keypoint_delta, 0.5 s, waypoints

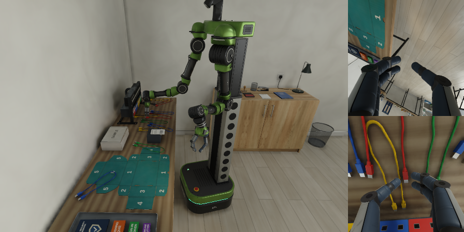R -277 876 1727, -7 100 -1, -1 -1 -100, 21, tips 0 -20 145, 12 19 147, -12 19 147. L 142 737 958, -25 88 -41, 93 33 15, 22, tips 0 20 146, 12 -19 147, -12 -19 147. Base. Camera 1706, 0 46 89, 100 1 0

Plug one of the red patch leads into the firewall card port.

R503529496499500500499498491t500500500i500500500m500500500 L500500500497499499505502501t500500500i500500500m500500500 B500500500
